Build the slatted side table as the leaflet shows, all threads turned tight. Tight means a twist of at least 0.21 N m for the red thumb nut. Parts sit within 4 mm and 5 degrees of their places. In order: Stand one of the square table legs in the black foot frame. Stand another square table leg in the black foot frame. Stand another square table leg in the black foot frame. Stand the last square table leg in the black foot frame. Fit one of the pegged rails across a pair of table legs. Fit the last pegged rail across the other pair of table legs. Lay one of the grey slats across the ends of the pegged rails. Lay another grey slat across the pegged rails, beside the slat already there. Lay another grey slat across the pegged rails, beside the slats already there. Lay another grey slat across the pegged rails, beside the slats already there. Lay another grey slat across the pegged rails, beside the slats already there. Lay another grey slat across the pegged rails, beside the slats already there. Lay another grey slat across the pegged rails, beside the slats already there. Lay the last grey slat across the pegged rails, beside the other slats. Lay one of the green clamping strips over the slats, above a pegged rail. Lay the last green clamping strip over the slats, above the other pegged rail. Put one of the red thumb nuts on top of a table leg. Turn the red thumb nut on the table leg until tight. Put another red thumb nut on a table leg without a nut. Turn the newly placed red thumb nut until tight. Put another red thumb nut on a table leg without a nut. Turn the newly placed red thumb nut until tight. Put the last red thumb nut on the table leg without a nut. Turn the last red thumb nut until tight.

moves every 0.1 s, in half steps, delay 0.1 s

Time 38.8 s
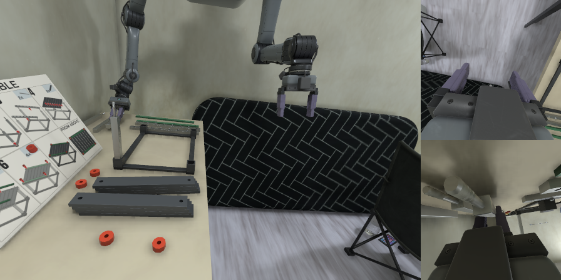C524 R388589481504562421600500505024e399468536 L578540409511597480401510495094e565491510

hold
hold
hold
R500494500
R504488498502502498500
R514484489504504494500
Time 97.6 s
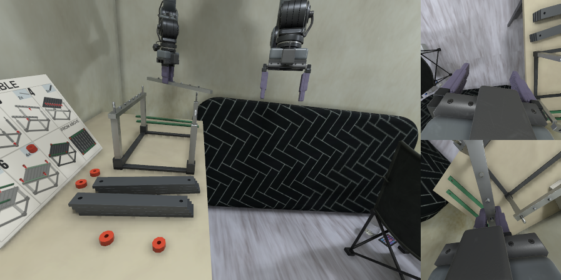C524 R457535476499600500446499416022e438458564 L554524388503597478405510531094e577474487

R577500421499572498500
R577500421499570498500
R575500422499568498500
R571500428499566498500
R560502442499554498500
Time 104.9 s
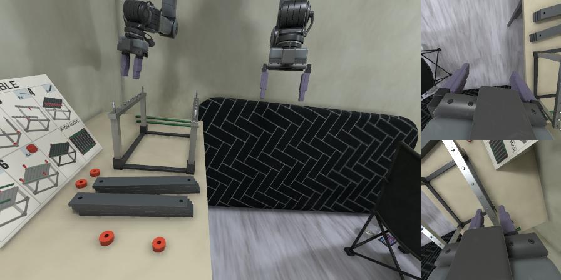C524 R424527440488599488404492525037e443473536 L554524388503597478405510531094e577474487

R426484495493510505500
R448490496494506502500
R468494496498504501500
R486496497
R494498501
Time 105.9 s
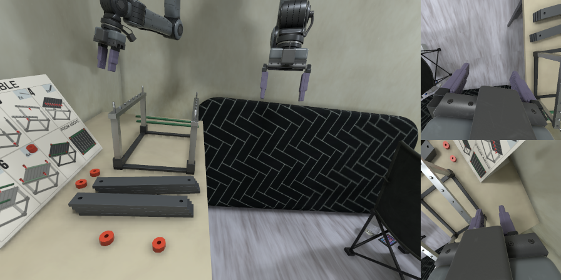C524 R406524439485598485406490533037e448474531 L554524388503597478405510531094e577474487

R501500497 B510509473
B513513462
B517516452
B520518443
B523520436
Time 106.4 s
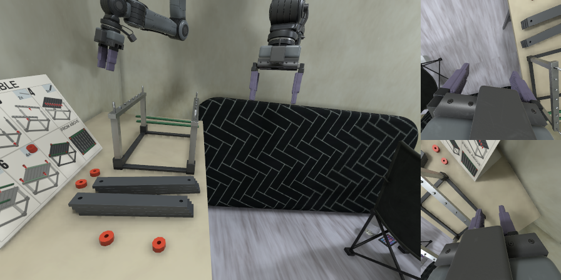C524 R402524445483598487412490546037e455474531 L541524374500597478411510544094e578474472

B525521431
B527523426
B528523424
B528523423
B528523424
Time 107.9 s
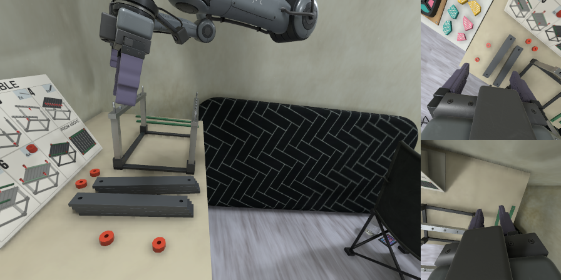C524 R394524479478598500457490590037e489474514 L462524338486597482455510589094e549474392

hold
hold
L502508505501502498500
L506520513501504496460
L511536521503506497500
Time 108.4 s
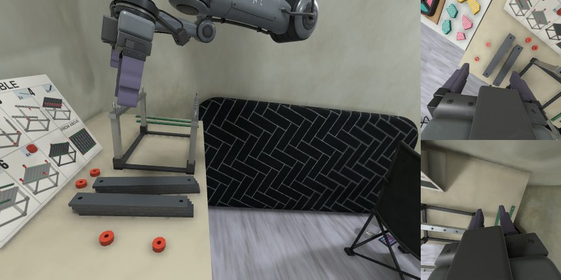C524 R394524479478598500457490590037e489474514 L463525339487598483456510589094e549474392

L514552529506508496500
L518568542507512492500
L520576549507514492500
L523582550508514490500
L525584551508516490500
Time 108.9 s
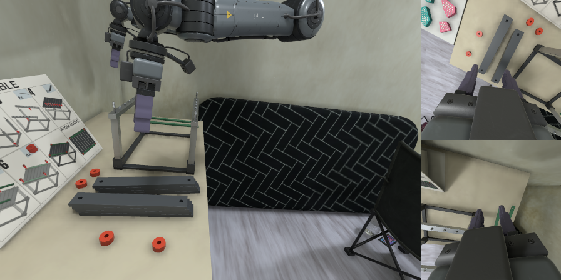C524 R394524479478598500457490590037e489474514 L467542350492599490466507594054e553473392

L521582551509516493500
L521578549509514493500
L519568544509512493500
L517556534507510494500
L509540525503508497500
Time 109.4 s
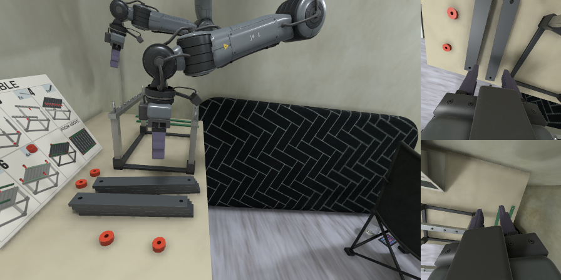C524 R394524479478598500457490590037e489474514 L473563363499600498479501598054e553473391

L507524516503504499500
L504512506503502499500
hold
hold
hold
hold
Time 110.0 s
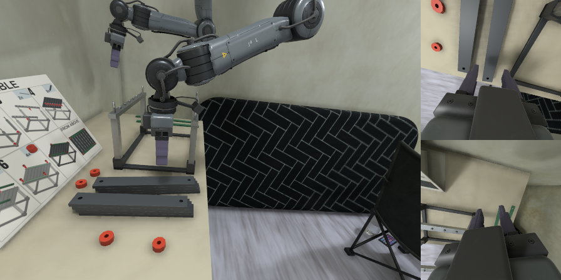C524 R394524479478598500457490590037e489474514 L475568365500600500482500598054e552474391

L498510499
L494522500
L487540499
L485554500
L486558499
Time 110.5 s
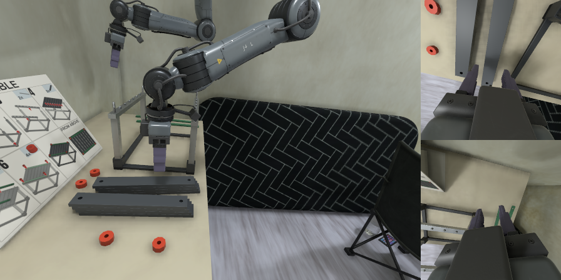C524 R394524479478598500457490590037e489474514 L473575365500600500482500598054e548474389

L487554499
L492544499
L496530499
L500518500
L499510502
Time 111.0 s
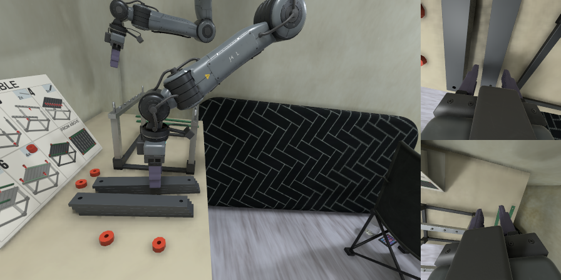C524 R394524479478598500457490590037e489474514 L470587365500600500482500598054e539476386

hold
hold
L500500500500500500460
L500500500500500500460
L500500500500500500460
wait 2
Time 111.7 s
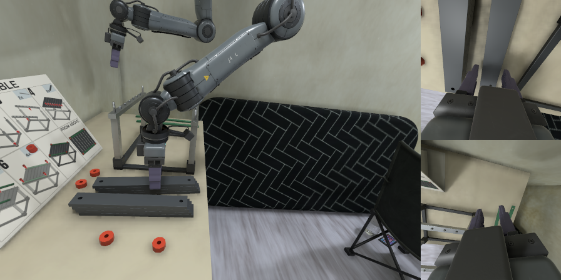C524 R394524479478598500457490590037e489474514 L470588365500600500482500598054e538476385

L500500500500500500460
hold
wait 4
L500496500
L500488500
L499472502
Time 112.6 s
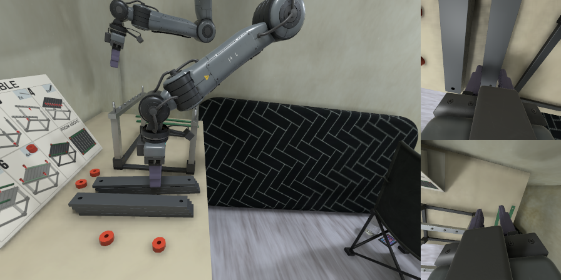C524 R394524479478598500457490590037e489474514 L470587365500600500482500598039e538476385

L500456504
L499434508
L499418513
L500408517500502500500
L499400519
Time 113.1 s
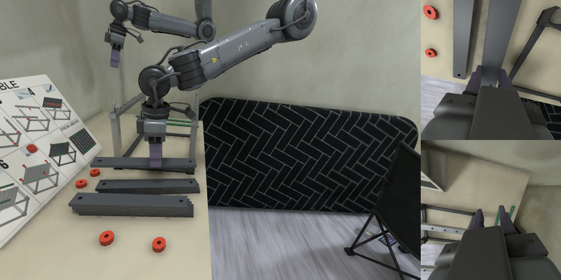C524 R394524479478598500457490590037e489474514 L470570368500600500483500598039e547475389

L499396519
L498398521
L499406530
L497414540500502500500
L497432557500504500500
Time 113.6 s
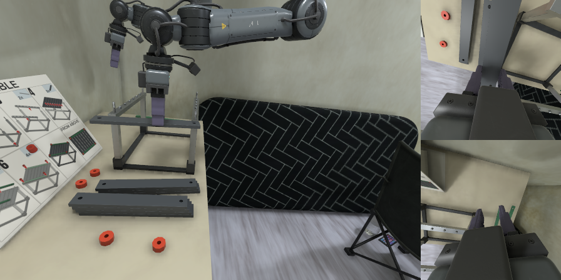C524 R394524479478598500457490590037e489474514 L470543374500600500483500599039e556472396

L497454572
L495474588500504500500
L493488598
L494498603502504501500
L495500606503504499500
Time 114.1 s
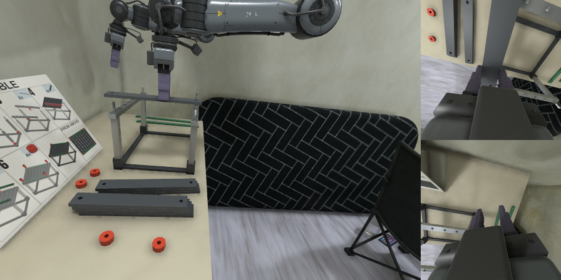C524 R394524479478598500457490590037e489474514 L469533397500600499487501599039e559471388

L494500607503504499500
L494500607500504500500
L497500606500504500500
L495500606502504501500
L494500607502504501500
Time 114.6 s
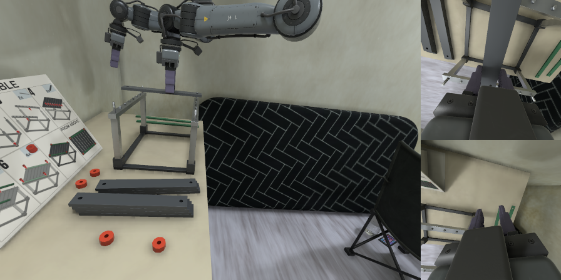C524 R394524479478598500457490590037e489474514 L468534426500600499491501600039e548474381

L494500607502504501500
L495500601502504501500
L497502595501504498500
L496504580500504500500
L495504561
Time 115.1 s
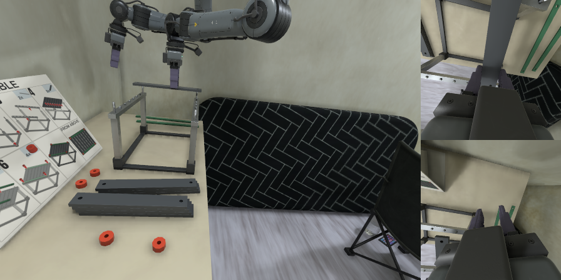C524 R394524479478598500457490590037e489474514 L467534454501600500494500600039e532476389

L498506533502502501500
L500504517
L502502507
hold
hold
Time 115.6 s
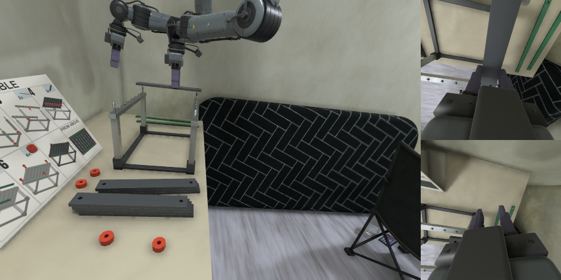C524 R394524479478598500457490590037e489474514 L466535461500600500495500600039e527476394

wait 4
L499500508
L498502516
L497500525
L496500526
L497500525
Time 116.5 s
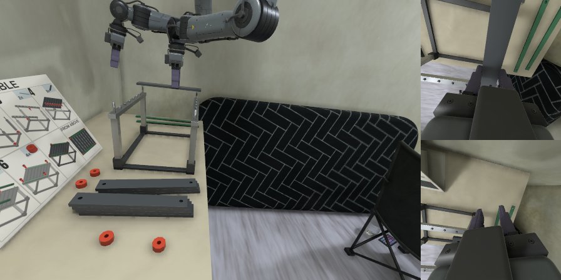C524 R394524479478598500457490590037e489474514 L466536464500600500495500600039e526476396

L499502519
L500504511
L499506502
L501510498
L500514500
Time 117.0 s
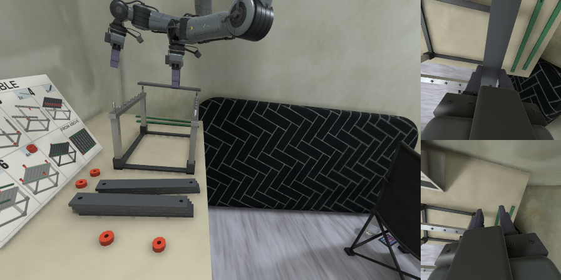C524 R394524479478598500457490590037e489474514 L465536468500600500495500600039e523475399

L500514500
L500508500
L500504500
hold
hold
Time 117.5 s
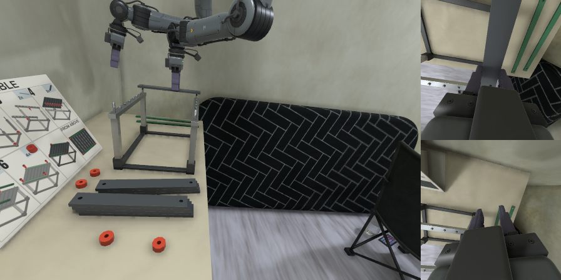C524 R394524479478598500457490590037e489474514 L466539468500600500495500600039e523475399

hold
L501504498
L500512500
L500520500
L500524500
L500522500
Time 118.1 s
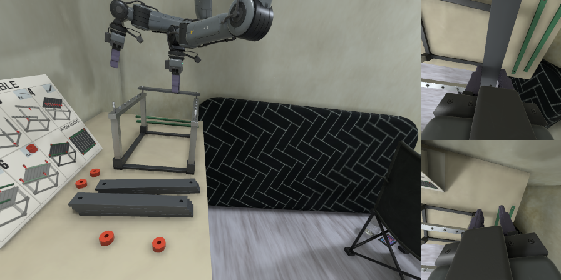C524 R394524479478598500457490590037e489474514 L466542468500600500495500600039e523475399

L500516500
hold
hold
hold
L500500500500498500510
L500500500500498500509
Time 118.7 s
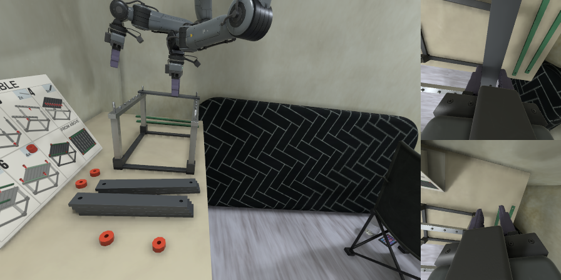C524 R394524479478598500457490590037e489474514 L466545468500600500495500600039e523475400

L500500500500500500500
hold
hold
hold
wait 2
L500494500
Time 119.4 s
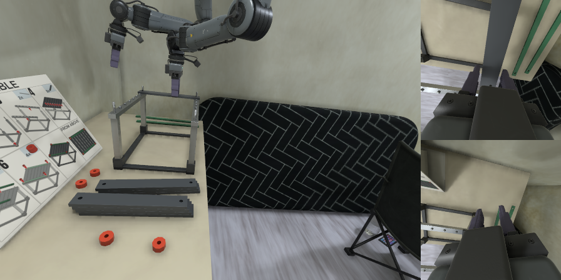C524 R394524479478598500457490590037e489474514 L466545468500600500495500600048e523475400

L501488498500500500506
L503484488
L502482473
L505484448500498500500
L509488428
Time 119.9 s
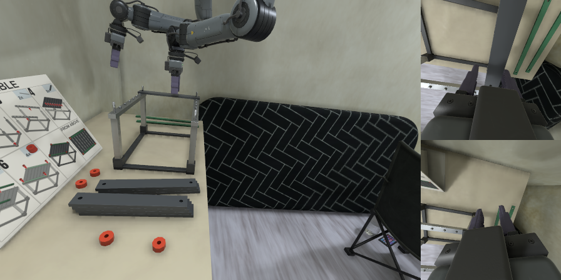C524 R394524479478598500457490590037e489474514 L466541464500600501495499600054e525476397

L510498409500496500500
L510508399
L511518395498496499500
L511526397498496499500
L511530397500496500500
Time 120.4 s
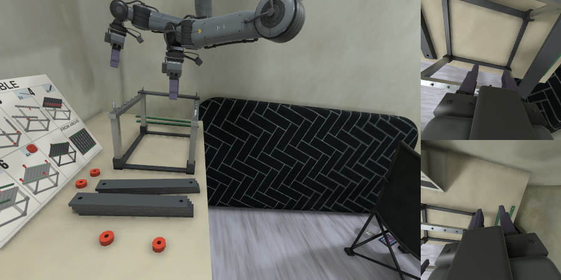C524 R394524479478598500457491590037e489474514 L469543438500600500491500600054e538476384

L511532397500496500500
L511534397
L510534399500498500500
L511536397500496500500
L510534399497496501500e523492496
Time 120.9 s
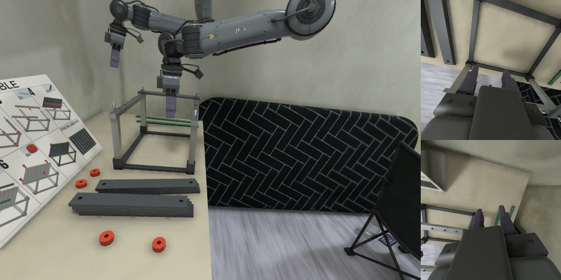C524 R394524479478598500457490590037e489474514 L472552409500600501488499599054e553473381

L510534399497496501500e516494493
L511534397500496500500e509498499
L512536399500496500500
L510538403500496500500
L508538415
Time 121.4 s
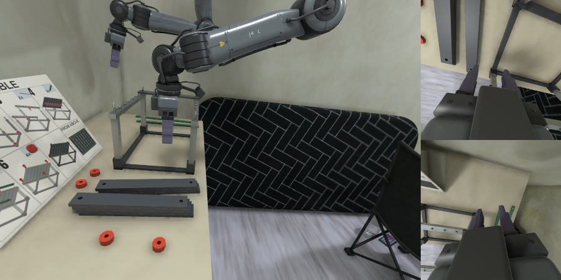C524 R394524479478598500457490590037e489474514 L475562381500600500484500599054e557472381

L506534431500498500500
L505526450
L504518469498498499500
L501510486
hold
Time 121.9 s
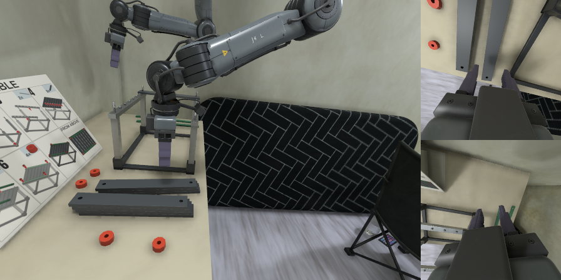C524 R394524479478598500457490590037e489474514 L476570366500600500483500598054e553472378

hold
hold
hold
L496510500
L494524500
L488540497
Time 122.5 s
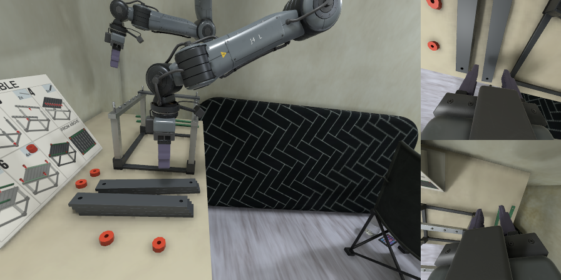C524 R394524479478598500457490590037e489474514 L476572366500600500483500598054e553472378

L484554496
L484558498
L487554499
L494544500
L496532500
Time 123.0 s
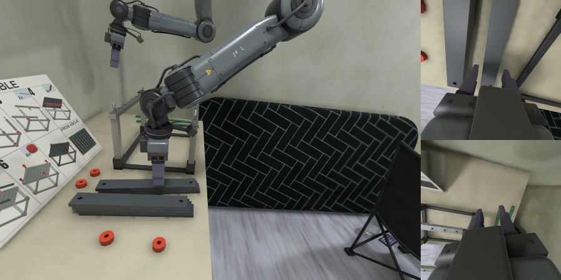C524 R394524479478598500457490590037e489474514 L472586366501600500483500598054e542474375

L497518501
L500510500
hold
hold
L500500500500500500460
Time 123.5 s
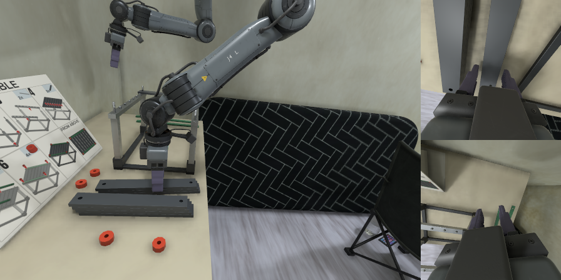C524 R394524479478598500457490590037e489474514 L472590366500600500483500598054e538475375

L500500500500500500460
L500500500500500500460
L500500500500500500460
L500500500500500500460
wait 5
L500494500
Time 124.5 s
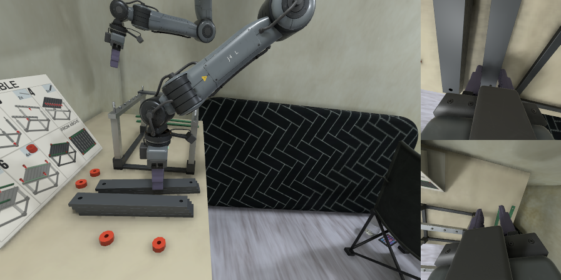C524 R394524479478598500457490590037e489474514 L472590366500600500482500598039e538475375

L500486500
L499472502
L499454504
L499434508
L499418513
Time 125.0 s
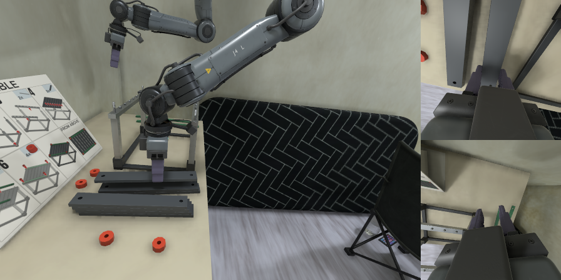C524 R394524479478598500457490590037e489474514 L472582366500600500482500598039e542474375

L500406517
L497398518500502500500
L496396520
L498396521
L498402527
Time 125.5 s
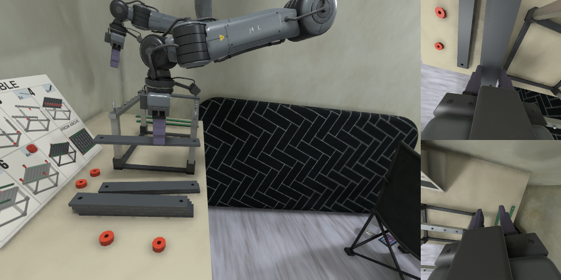C524 R394524479478598500457490590037e489474514 L471555371500600500483500599039e554473383

L497410535500502500500
L495426550
L495446567500502500500
L494468586501504498500
L492486596
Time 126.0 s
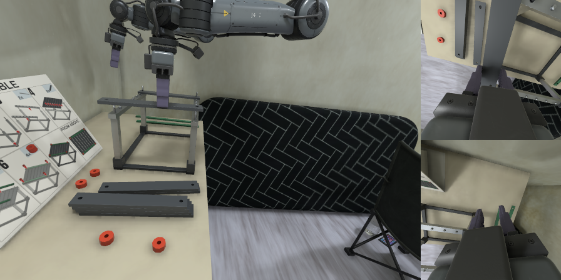C524 R394524479478598500457490590037e489474514 L471534385500600499485501599039e557472397

L492496602502504501500
L494502607502506501500
L494506607
L492508607502504501500
L492510607502506501500
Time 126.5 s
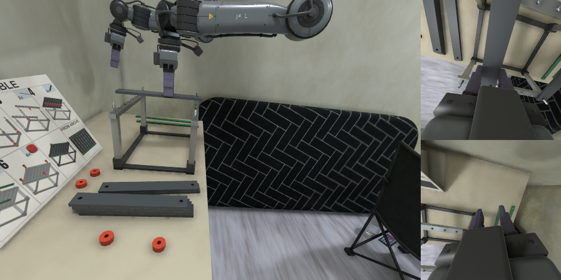C524 R394524479478598500457490590037e489474514 L469534413500600499489501599039e554473387

L492510607
L492510607502504501500
L493512605500506500500
L493512600
L492512591502504501500
